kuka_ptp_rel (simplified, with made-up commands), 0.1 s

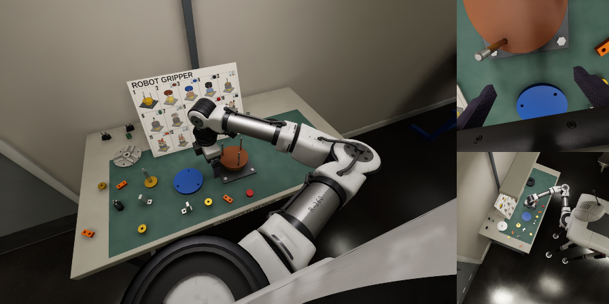R joints 76 87 -92 122 87 -90 131, 638 -107 924, 0 -1 -100, -100 -8 0, 110. Torso joints 688. Base. Head -21 51. Camera 241 -27 1474, 59 -22 -78, -36 -93 0

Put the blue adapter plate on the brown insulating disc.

PTP_REL {A1 -3.55, A2 -0.02, A3 -0.46, A4 0.71, A5 -0.27, A6 0.30, A7 4.30}
SET_torso({t1 -1.9})
